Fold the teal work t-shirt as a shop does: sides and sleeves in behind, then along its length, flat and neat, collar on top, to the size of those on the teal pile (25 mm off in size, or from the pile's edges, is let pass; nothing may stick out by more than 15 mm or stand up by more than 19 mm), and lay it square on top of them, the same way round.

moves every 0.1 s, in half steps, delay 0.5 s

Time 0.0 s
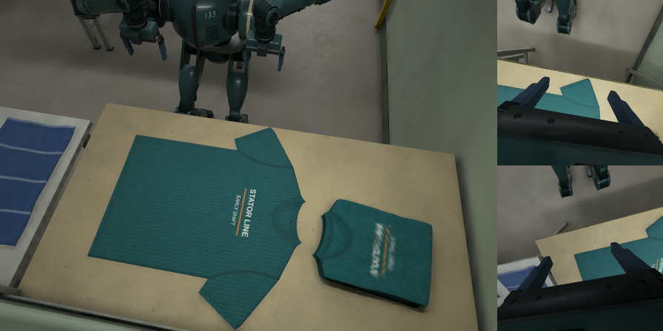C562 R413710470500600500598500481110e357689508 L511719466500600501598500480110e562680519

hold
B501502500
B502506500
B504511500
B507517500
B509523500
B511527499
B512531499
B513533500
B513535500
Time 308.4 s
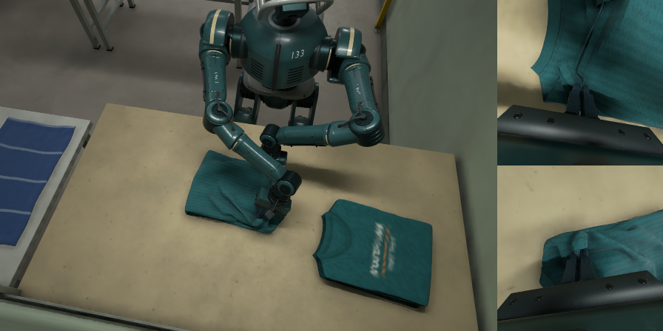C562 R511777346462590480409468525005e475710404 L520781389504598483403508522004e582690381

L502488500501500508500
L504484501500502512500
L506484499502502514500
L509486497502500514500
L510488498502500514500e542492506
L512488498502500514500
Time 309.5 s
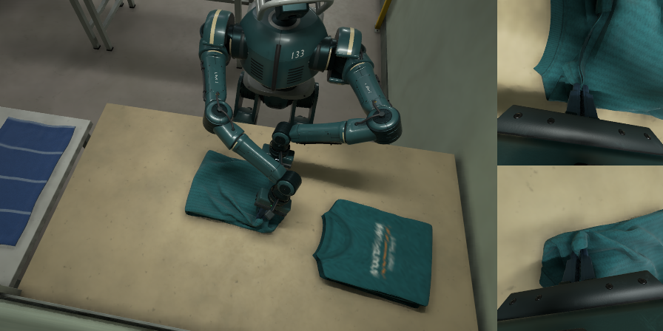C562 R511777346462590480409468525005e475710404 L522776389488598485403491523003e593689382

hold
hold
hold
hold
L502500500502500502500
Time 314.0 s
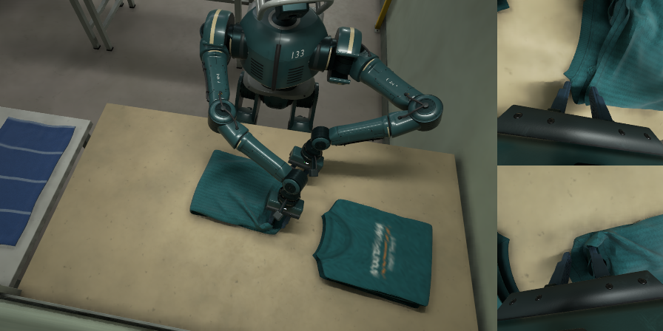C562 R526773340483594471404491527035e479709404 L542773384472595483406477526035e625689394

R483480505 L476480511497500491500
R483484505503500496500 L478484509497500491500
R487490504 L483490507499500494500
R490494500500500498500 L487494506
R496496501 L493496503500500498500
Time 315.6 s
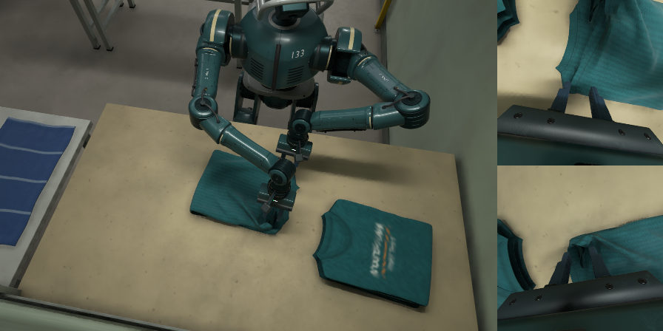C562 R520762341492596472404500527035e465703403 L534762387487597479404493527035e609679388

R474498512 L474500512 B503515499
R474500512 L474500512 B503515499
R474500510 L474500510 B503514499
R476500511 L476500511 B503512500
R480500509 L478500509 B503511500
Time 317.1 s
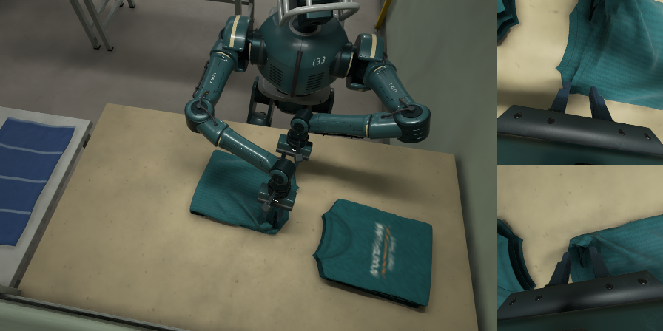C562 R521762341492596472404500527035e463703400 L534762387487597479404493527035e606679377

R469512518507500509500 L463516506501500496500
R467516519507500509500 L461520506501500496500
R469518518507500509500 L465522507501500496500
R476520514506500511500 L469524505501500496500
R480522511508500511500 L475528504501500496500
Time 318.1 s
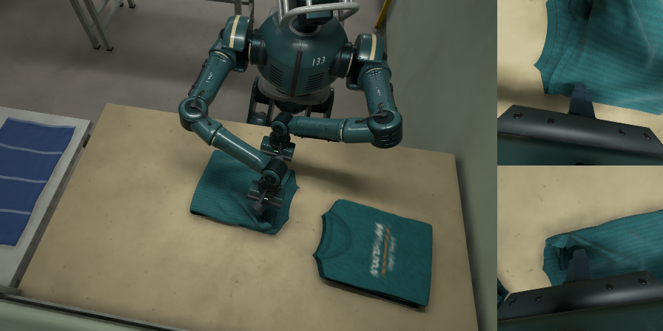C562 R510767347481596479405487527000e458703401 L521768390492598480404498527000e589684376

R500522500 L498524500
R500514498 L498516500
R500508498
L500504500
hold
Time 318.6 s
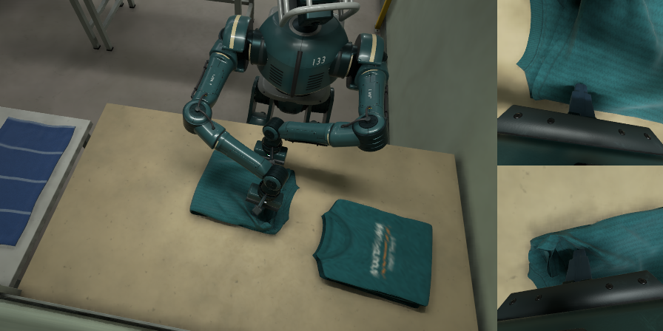C562 R507774348475595483406480526000e461706401 L517777391494598480404500527000e582689376

hold
R504502499
R509502497
R513504494
R518504491
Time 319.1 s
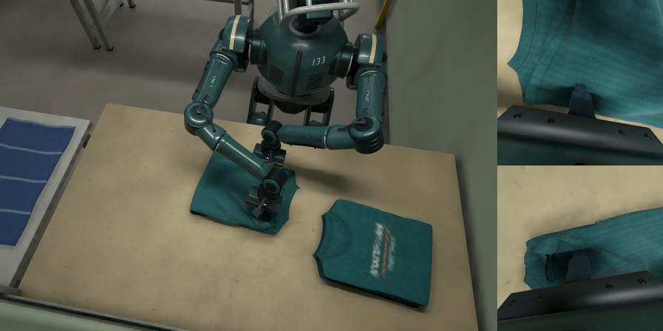C562 R507777348475595483406480526000e461708401 L517780391494598480404500527000e581691376

R522504489
R524504488
R524502486
R526502486
R526502486
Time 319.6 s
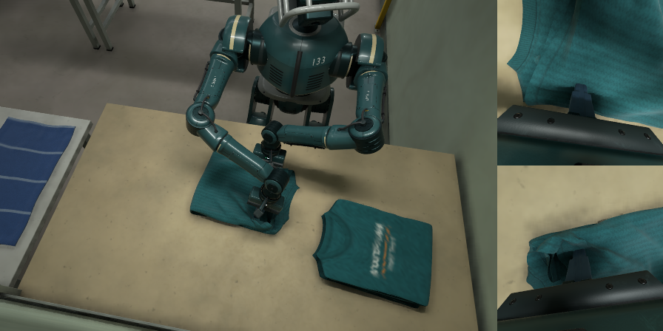C562 R509778347475595483406480526000e463708400 L517781391494598480404500527000e581691376

R526502486
R526502486
R526502486500500500500
R526500486
R526500486
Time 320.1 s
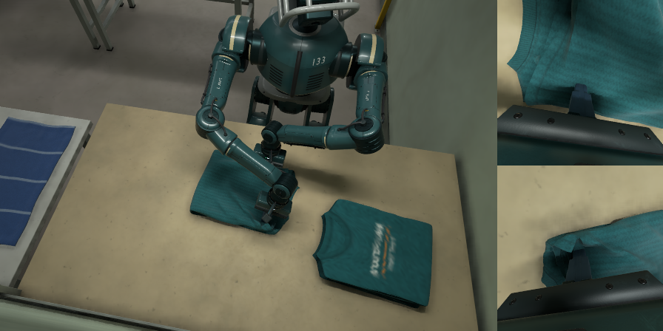C562 R515779344475595483406480526000e471710398 L517781391494598480404500527000e581691376

R524500486
R524500486
R526494488
R526488488
R520482491
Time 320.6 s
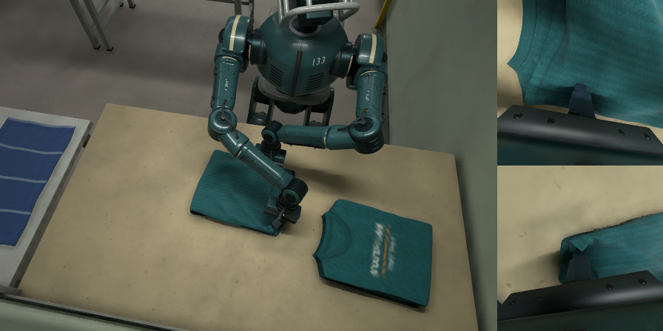C562 R523779340475595484406479526000e480711397 L517781391494598480404500527000e581691376

R511480494498500498500
R505480497499500496500
R498480500497500493500
R495480503497500491500
R493478503497500491500
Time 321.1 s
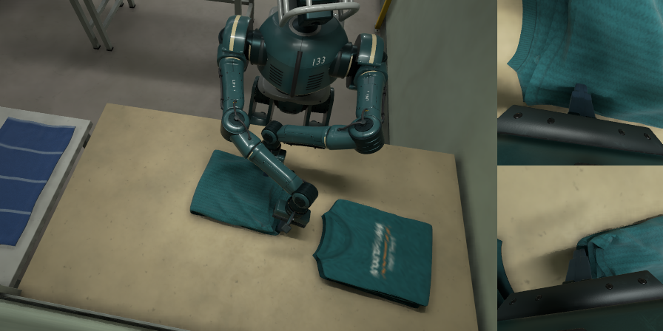C562 R530778337475595484406480526000e490711397 L517781391494598480404500527000e581691376

R489478506497500491500
R484478510497500493500
R480478511497500493500
R478480511497500493500
R480486509499500496500
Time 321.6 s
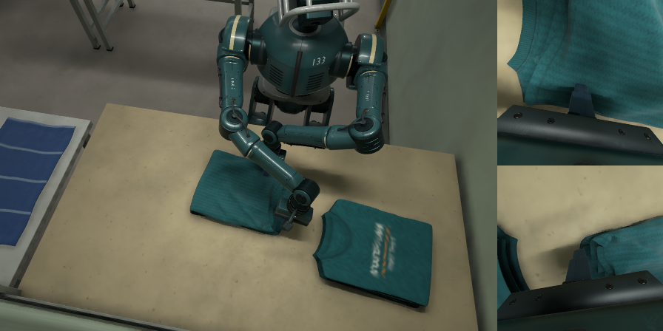C562 R531772336479596482405484526000e487708397 L517781391494598480404500527000e581691376

R487492508
R493496505500500498500
hold
hold
hold
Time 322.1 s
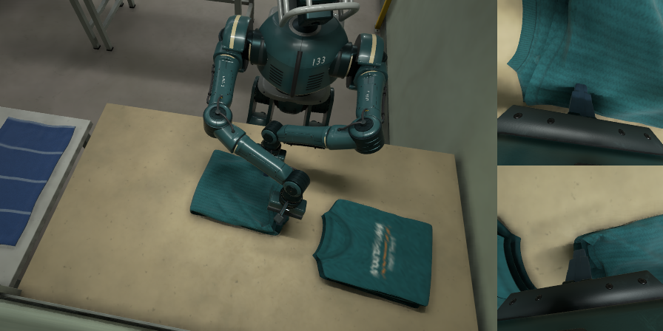C562 R526766339486597479404492527000e475705397 L517781391494598480404500527000e581691376

R500500500
R498500500
R491500503498500500500
R481502507496500497500
R470504514495500495500 L500500500498500500500
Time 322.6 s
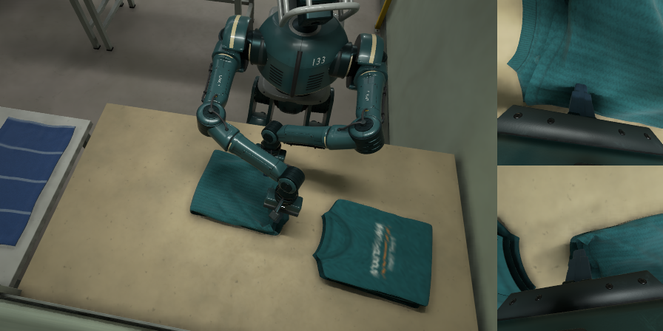C562 R524765340487597478404493527000e472704398 L517781391494598480404500527000e581691376

R461506518495500495500
R457512520493500495500
R457516518491500495500 L500500500498500500500
R461522518491500493500
R465524519493500493500
R471526516493500493500 L500502500498500502500
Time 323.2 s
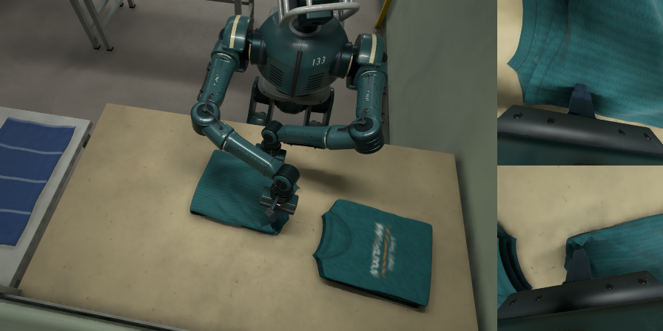C562 R520765341489596476404496527000e466705399 L517781391494598480404500527000e581691376

R476528512493500495500
R482532509 L500502500498500502500
R487534508 L500500500496500501500
R493530507500500500500 L500502500
R495520503 L500502500498500500500
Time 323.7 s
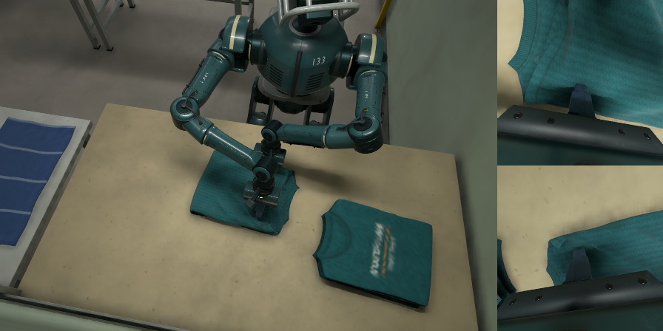C562 R509770346495595469404503527000e450707405 L517780391494597478404500527000e580691376

R498510502
hold
R500502500
hold
hold
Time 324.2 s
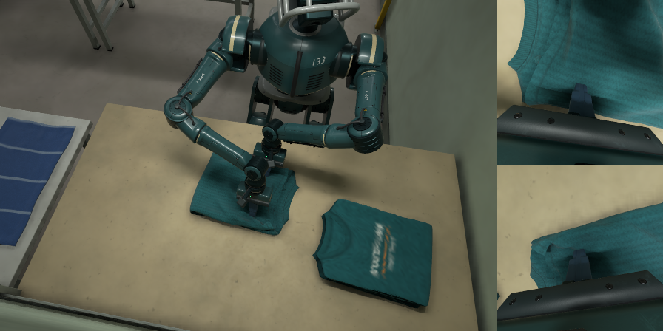C562 R505778349497594465404507527000e445712409 L517781391493597476404500527000e580691376

R501502496 L501502496
R503502492 L503502492
R508502487 L508502487
R511502481 L511502481
R514502478 L514502478
R514502478498500498500 L514502476
R514502476 L516502474498502500500
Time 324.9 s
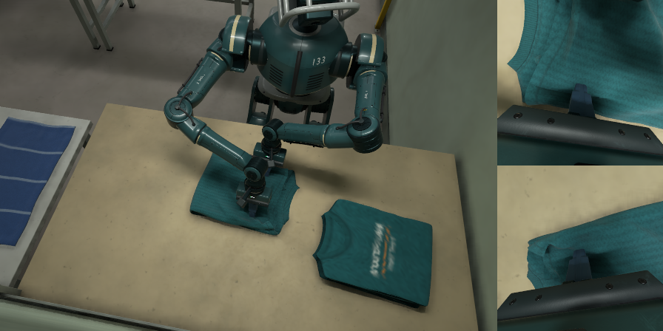C562 R505779349497594465404507527000e445712409 L517781391493597475404500527000e580691376

R512502476498500500500 L514500474
R514502476498502500500 L514500476
R514500476 L514502476
R514500476 L516502476498500500500
R514502476498500500500 L516502474
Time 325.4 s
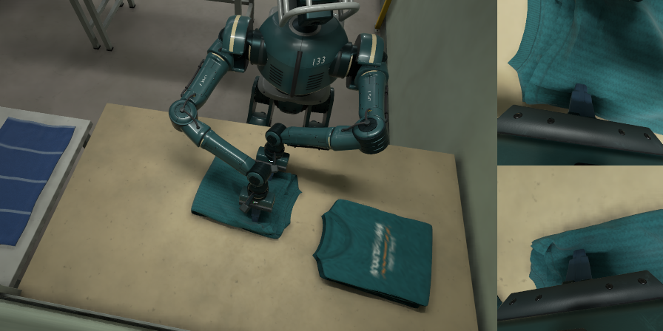C562 R508780344497594465404507527000e449713407 L520781386493597475404500527000e584691375

R514502476 L514502476
R514500476498500498500 L514500476
R514502476498500498500 L514500476498502502500
R512502476498502500500 L516502474
R514502476 L516502476
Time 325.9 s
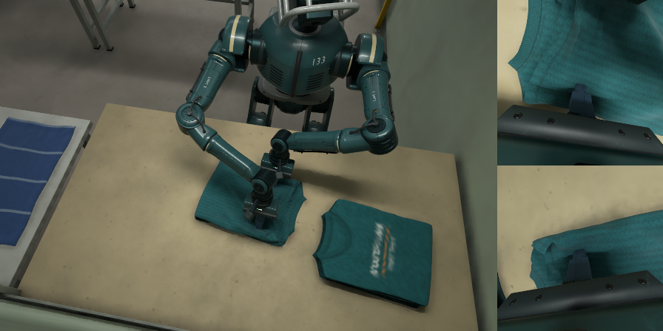C562 R511780338497593464404508528000e455714404 L524781379493596474404500528000e590690375

R514502476498500500500 L514500474
R514502476 L514502476e510490502
R514500476498500498500 L514502476498500500500e510490502
R511500479 L514500478e514498500
R511502481498502500500 L511500479
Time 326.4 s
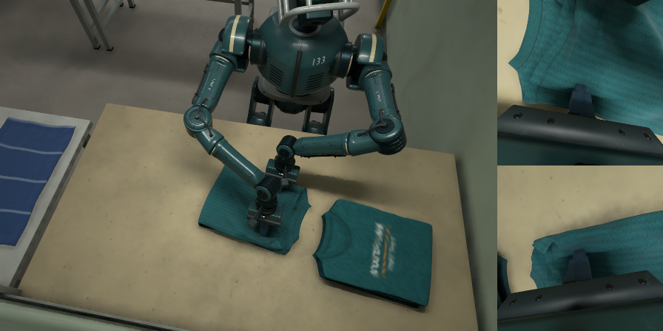C562 R515780331498593463404509528000e461714402 L527781373492596473404500529000e595690374

R508502485 L508502485
R506502489 L505502491
hold
hold
L500502498
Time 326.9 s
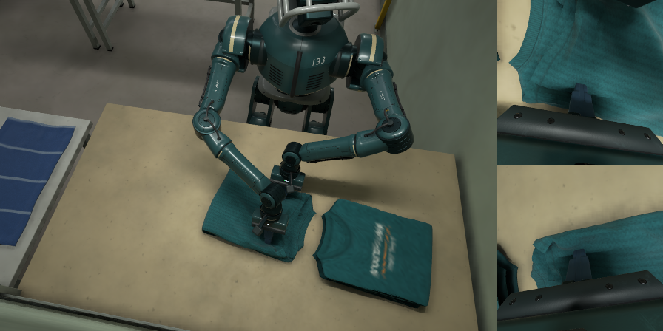C562 R519779325499592462405510528000e468715400 L531781366492596472404500529000e599688374

hold
hold
hold
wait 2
R498490500500500500540 L498488500500500500540
R496476501500500500540 L496476501500500500540
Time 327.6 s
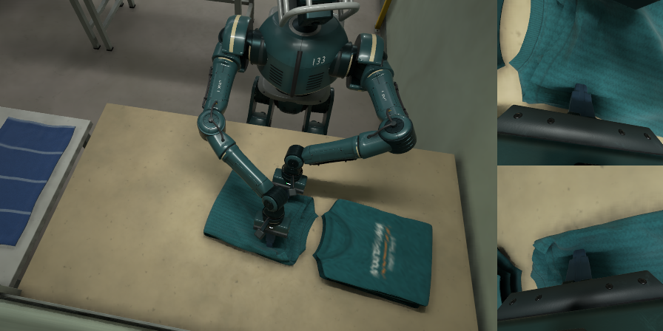C562 R520780323498592461405510529000e471715399 L533781364492596472404500529000e601688374

R491466505500500500540 L489466504500500500540
R485464508500500498534 L484462510500500498534
R474468510505500497500 L474468512503502496500
R461478516509502497500 L463476517505502495500
R450484521509502495500e452484513 L451482517505502493500
R440488523509500495500 L440484521505502491500
R429490526509500495500 L432486524505502491500e428498509
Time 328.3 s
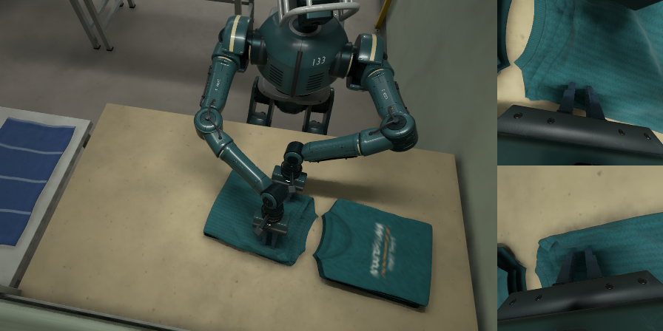C562 R518774324498592461405510529024e469713399 L531775365492596472404500528024e601686375

R425492527509502495500 L430488524505502493500e425500513
R425492527509502495500 L428492523505502493500
R425496529509502495500 L427494525505502493500
R427500527509502495500 L430498524505502493500
R431500528509500493500 L434500522505502493500
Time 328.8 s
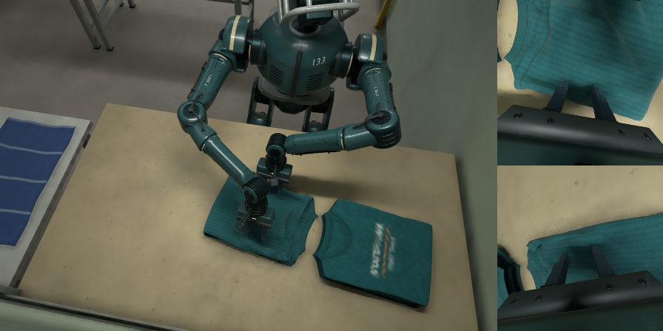C562 R505769329502595468405512530044e457709402 L518769370498597477405505531044e589684376

R435504527509498493500 L436504525505500493500
R437508527509498493500 L438508523505498493500
R444510524507500495500 L444510520503500494500
R452510521505500497500 L451510519503502496500
R465508517505498497500 L457510520502502498500e467566519
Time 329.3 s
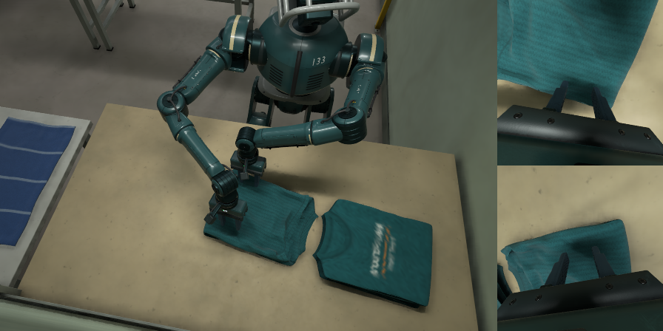C562 R485767336506597475407514533044e441708411 L499768376505598482406511533044e568686381

R476506512505500497500e491506509 L472508512500500498500e488602510
R487504504e495496505 L494506499500496498500e497574504
R496500501500500500500
R500500500
hold
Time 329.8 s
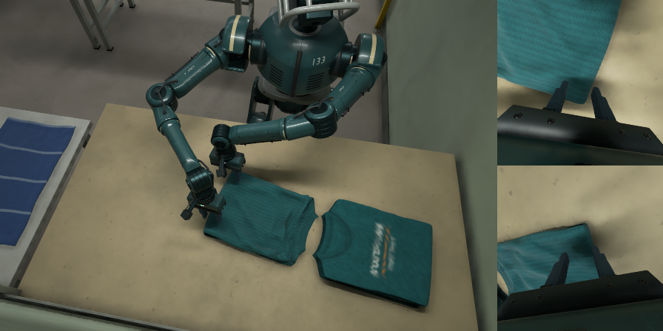C562 R470769343511598481407517532044e431709420 L484770382511598486407515534044e551694390

hold
hold
R500504500 L500504500
R502508498502498500500 L500508500500502500500
R502514498502496500500 L500514500502502500500
R502516498502496502500 L500518500502502500500
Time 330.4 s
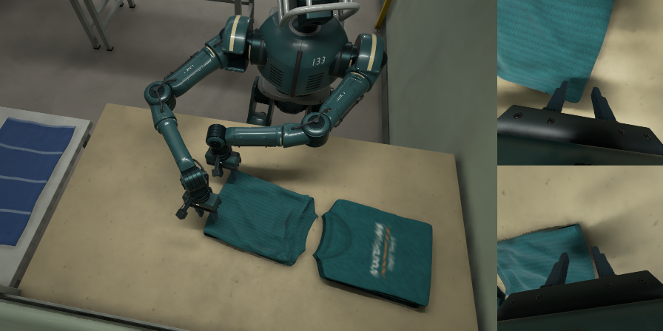C562 R468770344512598483407518533044e429709422 L482771383512598487407516532044e550708391

R502520498504494503500 L500522500502504500500
R505522497504494501500 L500524500
R504524499504494501500 L500524498502504502500
R500524500504496503500 L500524500
R500524500502496502500 L502524500
R500520500500498500500 L500520500
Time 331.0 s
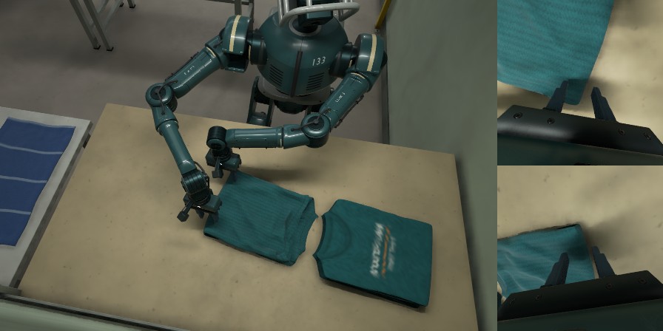C562 R468773343512598484406517531044e430710421 L482773383511599487407515534044e550709391

R500514500 L500514500
R500510500 L500510502
hold
hold
hold
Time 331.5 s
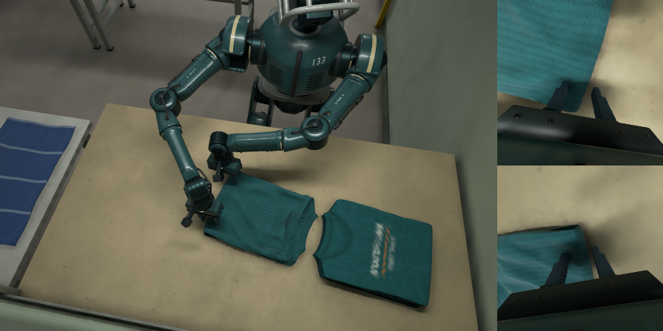C562 R469779343511599488405514527044e433713418 L482780383510599488408514536044e550712391

hold
R504502499498500498481 L505502497500500498481
R509502497499500496500 L509502495499500494500e499510504
R510502498499500494500 L511502496497500493500e497514504
R509502497499500494493 L509502497497500495500e502514502
L507502497498500498497
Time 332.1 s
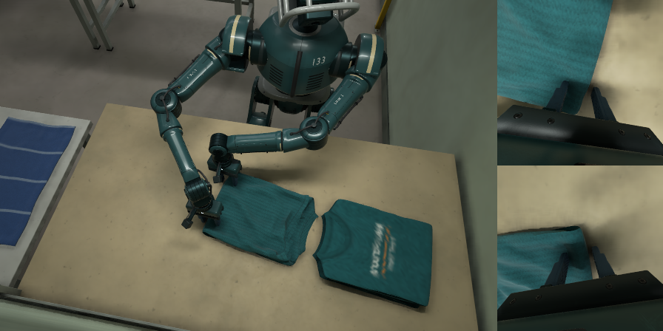C562 R469781343512599488405515526044e433714418 L482782383510599488408514536044e550714392

R502504498 L502502498500498498490
hold
L500502500500500500508
hold
R502502500500500500503
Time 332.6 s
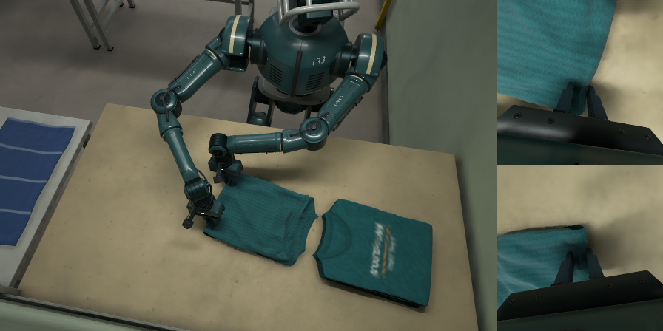C562 R471781342516598486405519526023e433715419 L484782382514598486409519536023e550716392

hold
R500502498500500500476 L500502498500500500475
R502502498 L502502498
R507500497 L505500497
R509500497 L507500497
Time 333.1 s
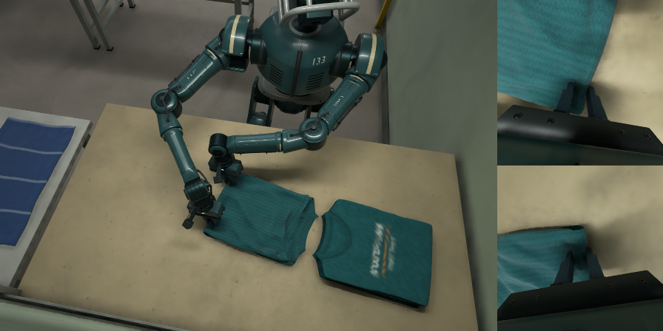C562 R471781342516598486405519526023e433715419 L484782382515598486409519536025e550716393

R509500495 L511504496
R507500497
R504502499
L502510498500500498500
hold
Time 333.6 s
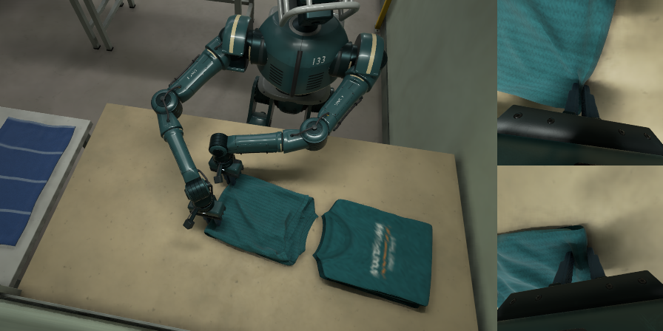C562 R472781342516598486405519526026e434715418 L485781382515598486409519536007e550716392

hold
hold
R501498494 L503504494500498502500
R502492490500502502500 L503498490499494504500
R504482484497504504500 L506490485501490504500
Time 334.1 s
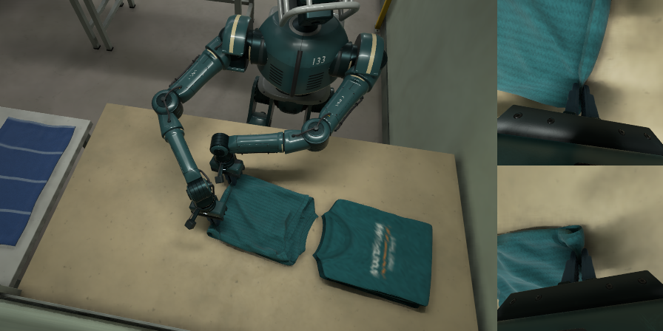C562 R473781342516598486405519526007e434715418 L486781381515598486409519536006e551715391

R507476481497506504500 L505482481501488506500
R510474473497502504500 L506476477499490506500
R515472468495498505500 L508472473497494506500
R520470475495498505500 L514470478497498506500
R522470485495500505500 L520470487497500504500
R526468490495502505500 L526468492497500504500
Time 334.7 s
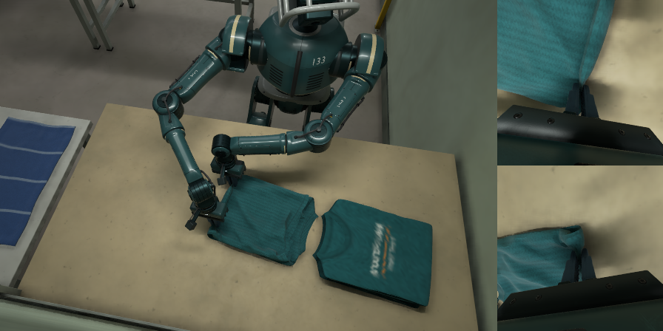C562 R474778340514598485406518528007e435714417 L486779379514598487407517531006e553715390

R529468492495500505500 L528468492497500504500
R529466492495500505500 L529468492497500504500
R528468492497502506500 L531468493499500504500
R529468492497502506500 L531468493499500504500
R529468492495500505500 L531468493497500504500
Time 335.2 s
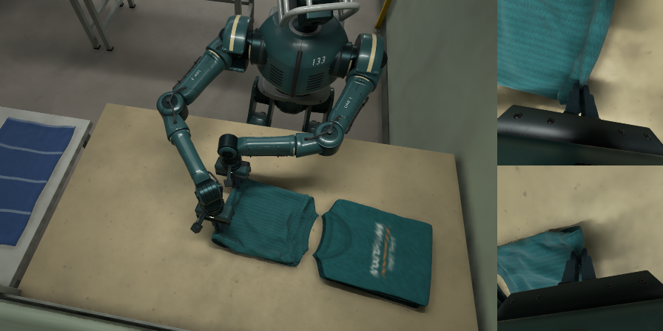C562 R478770334510598481405515527007e440710412 L490771374509598485405513528006e559711385

R529468492495500503500 L529468492497500504500
R529468492497500504500 L529470492497500504500
R530470490497500504500 L529470492497500504500
R530468490497502506500 L531470493497500504500
R531468493497502506500 L531470493497500504500
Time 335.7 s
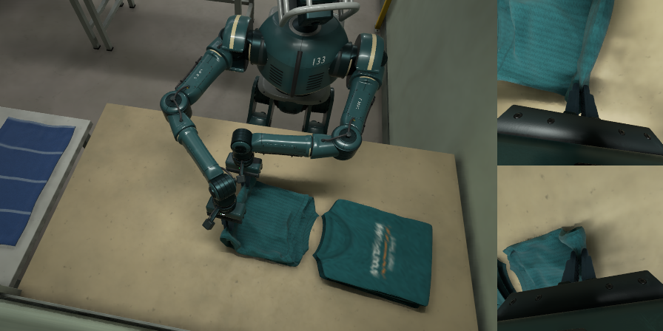C562 R487761332504597478405511528007e444705409 L498762372505598483404509528006e570707379

R531470493495500503500 L531470493497502504500
R529470492495500503500 L531470495497502504500
R529470492497500504500 L531470495497500504500
R534472491497500504500 L531472493497500504500
R534474491495500503500 L532472491497500504500
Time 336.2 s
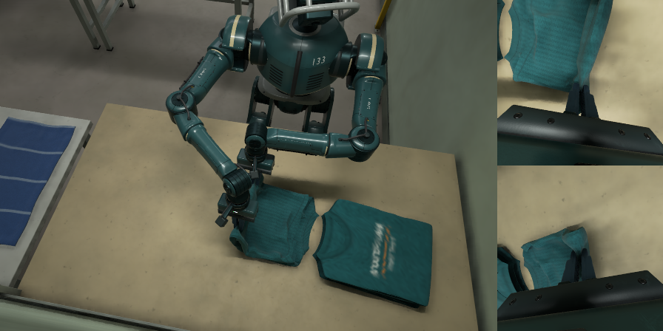C562 R495752329500597475404508528007e450701405 L507754369501598480404506528006e580703376

R532472491495500505500 L534472491497500504500
R532472491495500503500 L533474493497500504500
R531476493495500503500 L531476493497500504500
R527480494 L527480494
R521486495498500502500 L521486495500498502500
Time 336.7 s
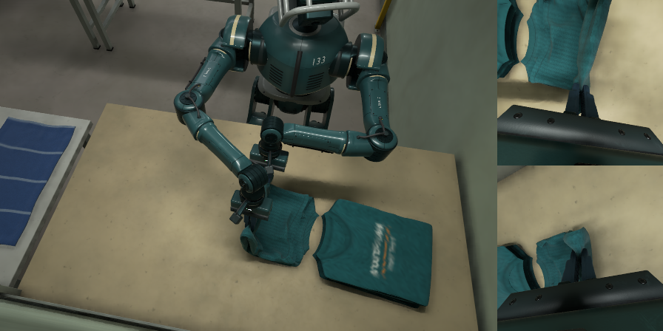C562 R504745327497596472404505528007e457696402 L515746368496597477404503529006e591699374

R515490496 L513490496
L507494497500500502500
hold
hold
hold
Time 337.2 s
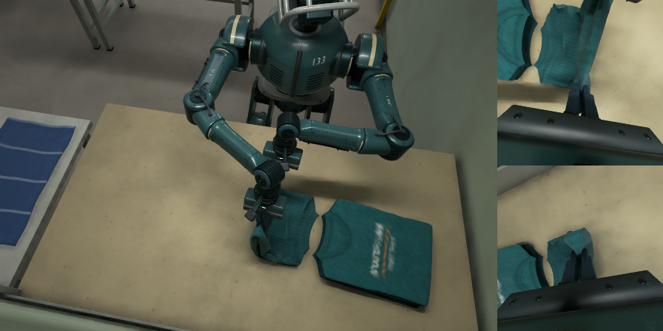C562 R512738326495595468404504528007e464692400 L524739366494597475404501529006e601696374

R504494499498500500500 L504494501
R509486497 L508488499
R515478494498500500500 L513480496498500500500
R519474493498500500500 L519474495
R523472493496500497500 L525470494
R528472492496500497500 L528470492498500502500
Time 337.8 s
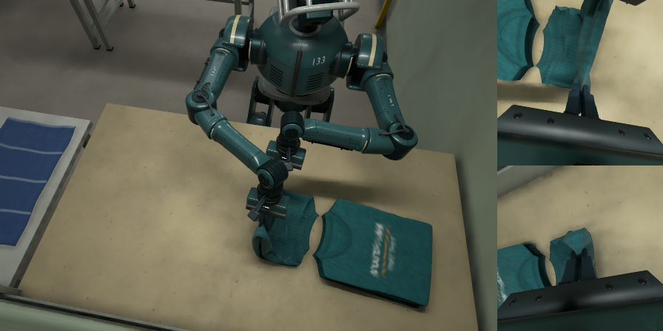C562 R513737325494595468404504528007e466692399 L525738365493597475404500528006e603696374

R528476490496500497500 L530476490
R532482491496500497500 L532482491498500500500
R532488491494500497500 L532488491496500499500
R534494489494502497500 L534494491
R536498487493502495500 L536500489496498499500
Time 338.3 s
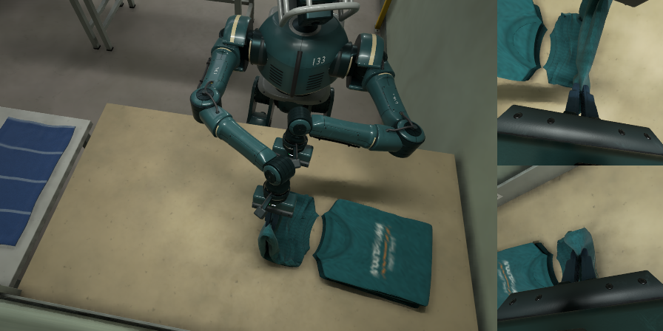C562 R518731324496594466404506528007e470689399 L530732364492596474404500528006e607693374

R538502488493500493500 L538502490496500499500
R536504489493500493500 L538504490494500499500
R536506489491500493500 L538504490
R536510489491500493500 L536510489496500497500
R534516489493500493500 L534516491494500497500
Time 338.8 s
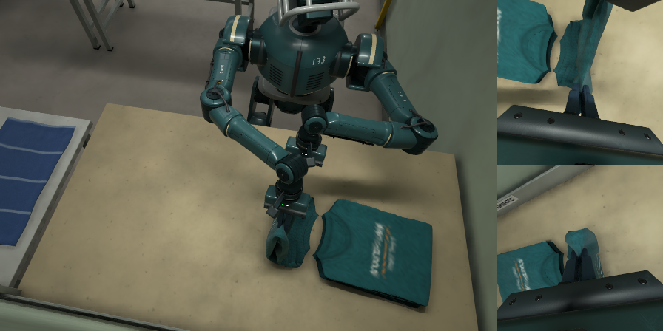C562 R527727321499593462405510528007e477687398 L539728361492595471404501528006e615692376

R532522489493502493500 L534522491
R532526491491502493500 L532524491496500497500
R530526490493502493500 L531524493496500497500
R530526490495500493500 L529524492496500497500
R528526490495500493500 L528526492496500497500
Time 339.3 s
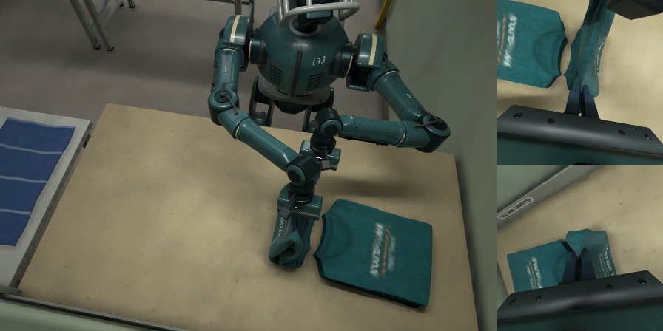C562 R537729318505590456406519527007e482689397 L549730358493594467404503528006e625693379

R526526492495500495500 L526526492
R521526493495500495500 L523524493498500498500
R521524495497500495500 L521524495498500498500
R515518496499502496500 L515518496498500498500
R509512497498500498500 L508512499498500498500
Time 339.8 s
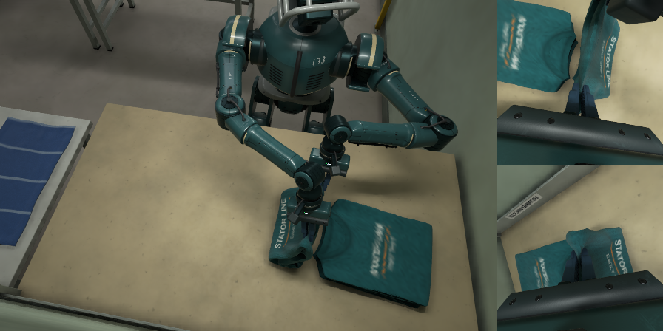C562 R546736316510587451407526527007e487694396 L558737356495593464404506528006e633697382

R505506497498500498500 L504506501
hold
hold
hold
R498500500
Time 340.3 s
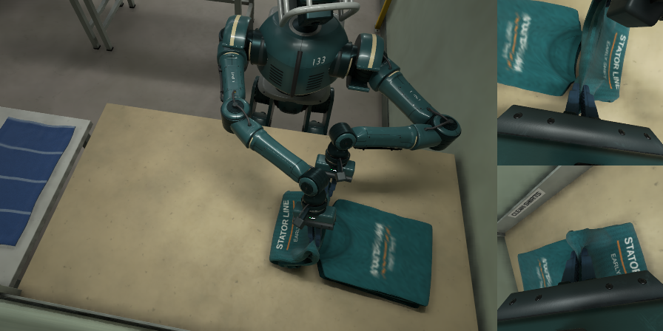C562 R551742314513585449409530527007e490698396 L563743354497592462404508528006e638700385

R496500499 L498500500
R492500499 L494500501 B500502501
R488500500 L490500500 B500503503
R486500502498502500500 L488500500500502500500 B500504504
R480500501 L482498501 B500505505
R474500500500502500500 L477498503500502500500 B500506506
